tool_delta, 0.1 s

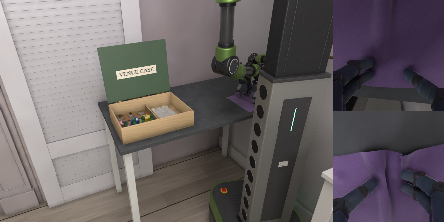R 492 698 1532, 1 100 1, 90 -1 45, 37, tips 0 -27 145, 12 27 146, -12 27 147. L 562 698 1394, -1 100 0, 91 1 42, 48, tips 0 32 145, 12 -33 147, -12 -33 147. Base. Camera 715, -2 46 89, 100 4 0

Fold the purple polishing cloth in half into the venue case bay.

R500501503499500500496t500503501i500496500m500496500 L500499504500500500495t500497501i500505500m500505500 B500500500
